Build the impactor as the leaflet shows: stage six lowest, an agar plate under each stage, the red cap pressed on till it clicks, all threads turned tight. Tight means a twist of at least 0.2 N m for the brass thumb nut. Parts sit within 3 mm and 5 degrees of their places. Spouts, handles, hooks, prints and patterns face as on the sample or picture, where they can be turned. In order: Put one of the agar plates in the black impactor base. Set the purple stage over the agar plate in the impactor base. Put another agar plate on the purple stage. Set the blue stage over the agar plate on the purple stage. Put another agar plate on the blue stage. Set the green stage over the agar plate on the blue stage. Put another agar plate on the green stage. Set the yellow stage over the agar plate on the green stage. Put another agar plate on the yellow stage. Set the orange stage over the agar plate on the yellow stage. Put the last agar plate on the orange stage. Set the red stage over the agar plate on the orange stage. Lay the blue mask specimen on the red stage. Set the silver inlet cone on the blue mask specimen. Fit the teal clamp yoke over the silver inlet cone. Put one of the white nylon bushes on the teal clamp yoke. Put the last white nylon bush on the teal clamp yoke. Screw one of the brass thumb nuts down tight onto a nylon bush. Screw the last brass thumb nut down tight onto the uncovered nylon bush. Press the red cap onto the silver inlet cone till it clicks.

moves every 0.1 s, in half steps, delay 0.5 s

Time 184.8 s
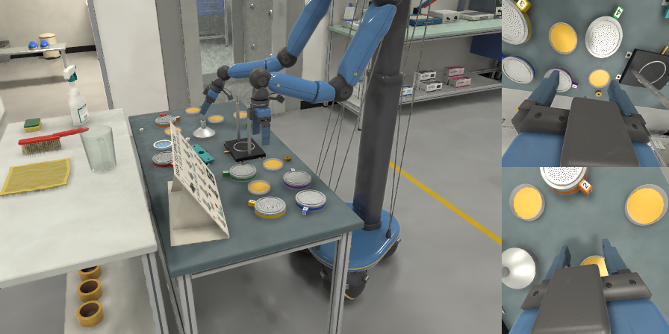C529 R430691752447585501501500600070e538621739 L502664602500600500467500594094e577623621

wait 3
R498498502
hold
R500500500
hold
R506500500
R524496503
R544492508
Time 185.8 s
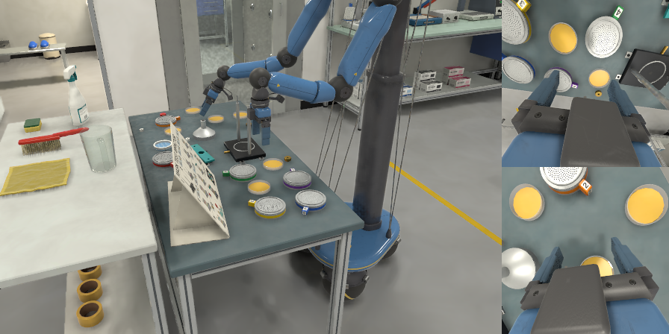C529 R430691752447585501501500600094e538621739 L502664602500600500467500594094e577623621

R559490509500502498500
R561492509
R546502508
R526512505
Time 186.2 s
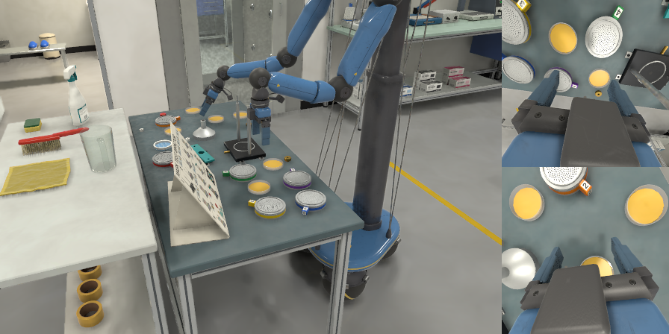C529 R431691752447585501501500600094e540622739 L502664602500600500467500594094e577623621

R510510501
hold
hold
R502500500
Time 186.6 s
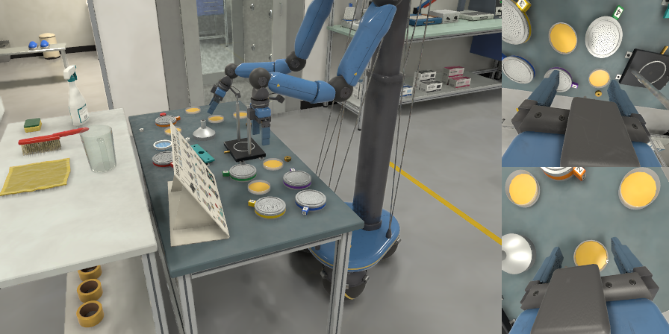C529 R442689754448585501502500600094e550626738 L502664602500600500467500594094e577623621

R502502500
R500516500
R500532500500498500500
R500538500
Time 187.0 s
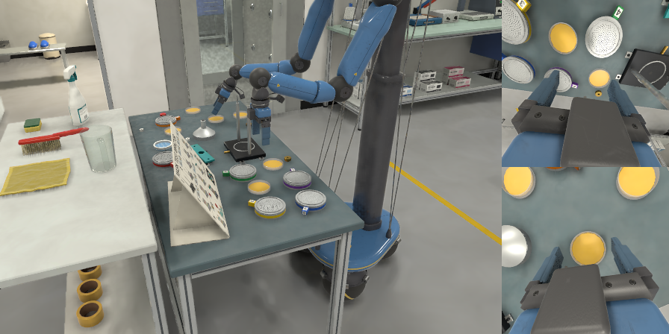C529 R445691754448585501502500600094e553627738 L502664602500600500467500594094e577623621

R500534502
R500526500
R502518500
R502510500
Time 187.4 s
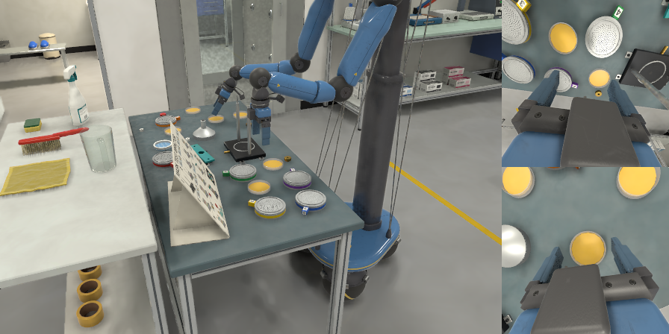C529 R446694754448585501501500600094e552627738 L502664602500600500467500594094e577623621

hold
R500500500
R500500500500500500497
R500500500500500500496
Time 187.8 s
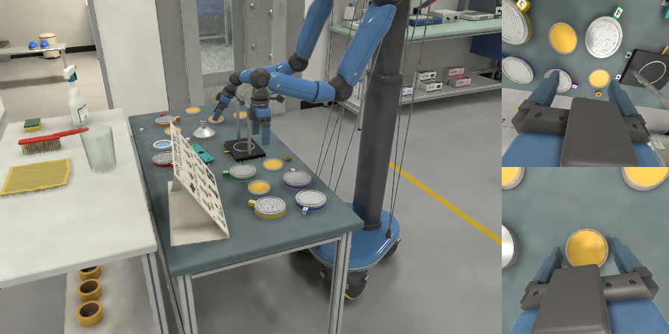C529 R445701755448585500501500600094e551626738 L502664602500600500467500594094e577623621

hold
hold
R500498500500500502497
hold
R502500500500500500497
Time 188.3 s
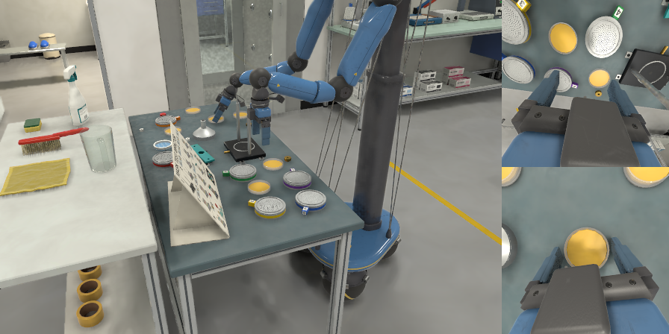C529 R446702755448585501501500600094e550626739 L502664602500600500467500594094e577623621

hold
R500500500500500500497
hold
hold
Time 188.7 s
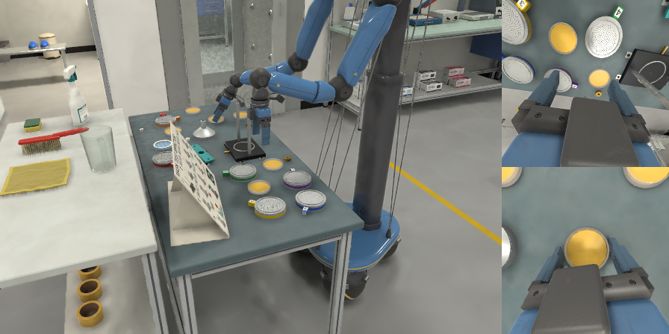C529 R446702755447585501501500600087e551626738 L502664602500600500467500594094e577623621

R500500500500500500496
R500500500500500500508
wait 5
R502474500
R506448494500498500500
R522440469500494500500
R545448444498492500500
R558462427498490500500
R566476419500490500500
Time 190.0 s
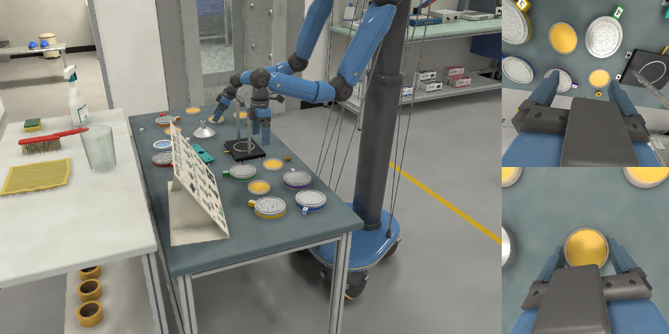C529 R446702755447585501501500600084e551626738 L502664602500600500467500594094e577623621

R568486416500490500500
R568492414500490500500
R566496415500490500500
R566498415498492500500
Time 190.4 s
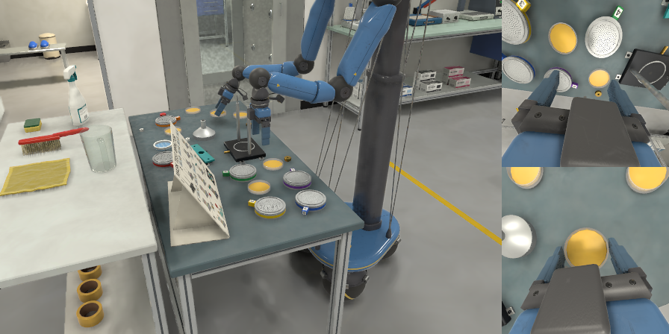C529 R452689746447585498496500600084e564630735 L502664602500600500467500594094e577623621

R568498414498492500500
R568500414498490500500
R566502413498490500500
R564502413500490500500
